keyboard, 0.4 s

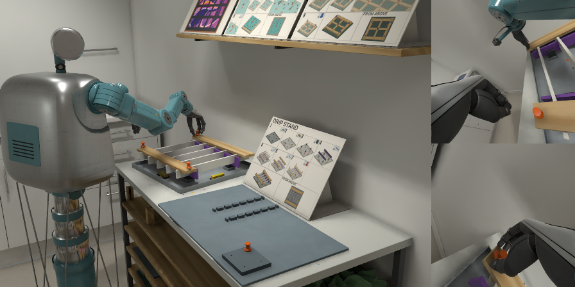R -108 579 2174, 13 99 -1, 61 -7 79, 28, tips 15 23 124, 22 66 125, 4 67 125. L -384 525 2021, 0 100 0, -31 0 -95, 0, tips 14 -43 123, 21 -50 125, 5 -49 125. Base. Camera 687, -1 28 96, 100 2 0

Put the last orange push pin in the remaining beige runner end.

R> r4 x1 thumb 0 6 0
